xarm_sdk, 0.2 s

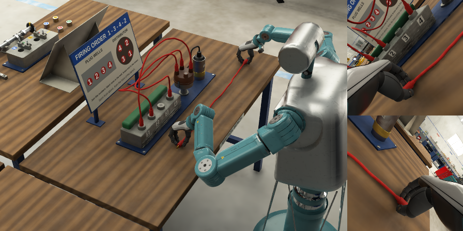R 561 -548 815, 0 -8 -100, 100 2 0, 20, tips 16 30 124, 24 65 125, 6 64 125. L 545 176 816, 0 9 -100, -100 -3 0, 18, tips 15 -31 125, 24 -64 126, 6 -64 125. Base. Camera -290 1657 2339, 39 -67 -63, -87 -50 -1
right.set_servo_cartesian([561.2, -548.5, 815.4, -179.8, 4.8, 91.1])
right.set_gripper_position(174)
right.move_thumb(15.6, 29.7, 124.4)
right.move_index(23.6, 64.7, 125.0)
right.move_middle(6.5, 63.9, 125.0)
left.set_servo_cartesian([544.9, 175.6, 815.8, -180.0, 5.0, -88.4])
left.set_gripper_position(159)
left.move_thumb(15.4, -31.0, 124.7)
left.move_index(24.0, -64.1, 125.6)
left.move_middle(6.2, -63.6, 125.4)
base.move(0.0, 0.0, 0.0)

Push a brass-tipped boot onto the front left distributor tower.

right.set_servo_cartesian([561.3, -548.5, 815.2, -179.8, 4.8, 91.1])
right.set_gripper_position(111)
right.move_thumb(15.1, 33.7, 124.4)
right.move_index(23.6, 60.8, 125.0)
right.move_middle(6.5, 60.0, 125.0)
left.set_servo_cartesian([544.5, 175.7, 814.8, -180.1, 5.1, -88.4])
left.set_gripper_position(1)
left.move_thumb(15.4, -34.4, 124.7)
left.move_index(23.9, -58.1, 125.6)
left.move_middle(6.2, -58.7, 125.4)
